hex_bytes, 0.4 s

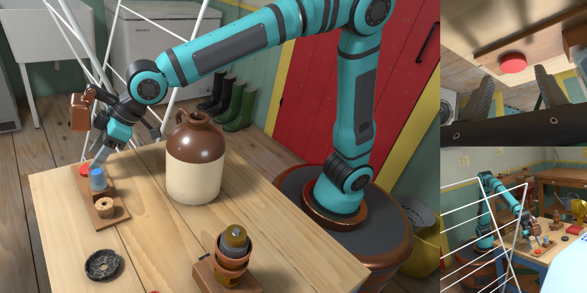R -258 430 549, -54 82 -21, 35 -1 -94, 55. Camera 1263, 6 56 83, 99 -10 0

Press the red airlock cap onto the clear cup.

80281486E7FF8007FF800
